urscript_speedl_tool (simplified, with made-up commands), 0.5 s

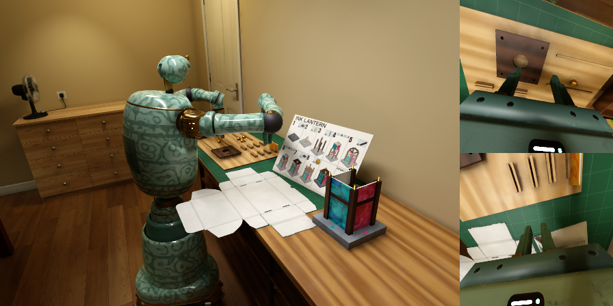R 167 539 1419, 0 100 -1, 91 0 42, 18. L -89 540 1583, 0 100 1, -43 -1 90, 60. Base. Camera 660, -2 39 92, 100 6 0

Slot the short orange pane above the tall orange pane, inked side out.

right: speedl(in_tool([0.000, 0.000, 0.000, 0.00, 0.00, 0.00]), a=5)
right: rq_move(214)
left: speedl(in_tool([-0.016, -0.003, 0.104, 0.02, 0.01, 0.02]), a=5)
left: rq_move(116)
set_base([0.000, 0.000, 0.000])
